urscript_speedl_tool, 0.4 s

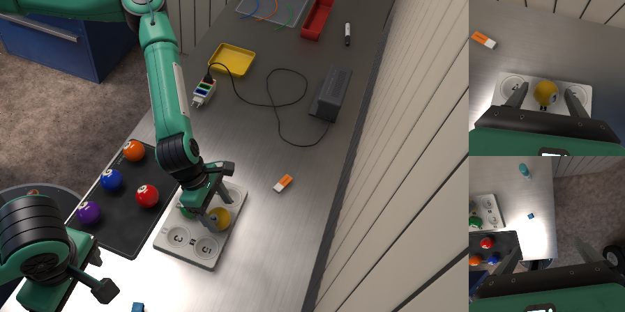R -206 661 221, 0 100 0, -30 0 -95, 110. L 22 869 492, 47 87 -19, -37 0 -93, 76. Camera 927, 5 79 61, 100 -6 0

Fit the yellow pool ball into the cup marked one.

speedl(in_tool([0.000, 0.000, 0.000, 0.00, 0.00, 0.00]), a=5) # right
rq_move(0) # right
speedl(in_tool([0.050, -0.008, -0.166, 0.00, 0.00, 0.00]), a=5) # left
rq_move(1) # left
